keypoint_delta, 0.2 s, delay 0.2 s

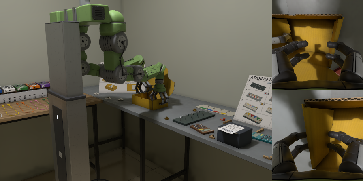R 159 479 1702, 0 100 0, -63 0 78, 47, tips 18 -31 131, 18 32 131, -18 33 131, -18 -31 131. L 54 434 1832, 14 98 -17, -61 22 76, 44, tips 18 29 130, 18 -31 131, -18 -30 130, -18 31 130. Base. Camera 510, 0 22 98, 100 1 0

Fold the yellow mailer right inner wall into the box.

R501503500498501502503501495t500501500i500499500m500499500r500503500 L499510501501501498506496492t500501502i500500500m500500500r500500500 B500500500
